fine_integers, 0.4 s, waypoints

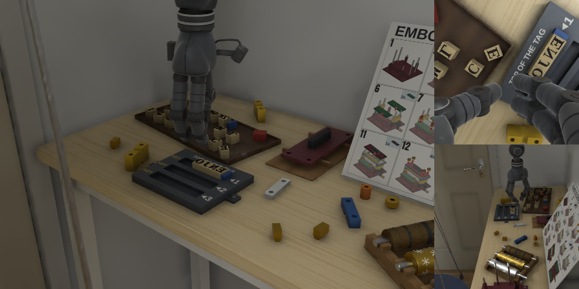R 615 -87 65, -1 2 -100, -100 -2 1, 11, tips 0 -17 176, 15 16 178, -15 16 178. Base. Camera -155 -378 423, 86 28 -43, 31 -95 -2
61451,-8654,6534,-22432,21899,382,1077,0,-1744,17642,1517,1592,17806,-1517,1574,17756,0,0,0

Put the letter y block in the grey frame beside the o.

65182,-7245,6680,-29239,11646,410,1099,0,-1768,17621,1517,1549,17789,-1517,1585,17752,-21,7,0
